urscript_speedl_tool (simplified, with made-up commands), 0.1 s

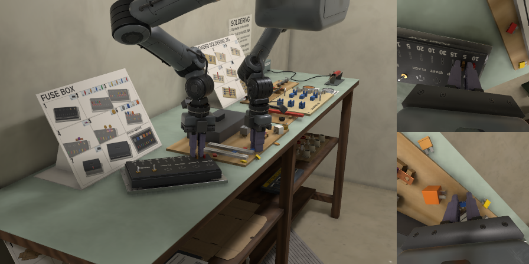R 206 627 1667, -1 100 -1, 42 0 -91, 19. L 0 582 1499, -4 100 -1, 96 4 28, 14. Base. Camera 649, 0 33 95, 100 -1 0

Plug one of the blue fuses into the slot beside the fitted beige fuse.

right: speedl(in_tool([-0.003, -0.007, -0.041, 0.00, 0.00, 0.00]), a=5)
right: rq_move(214)
left: speedl(in_tool([0.002, -0.006, -0.030, 0.00, 0.00, 0.00]), a=5)
left: rq_move(217)
set_base([0.000, 0.000, 0.00])
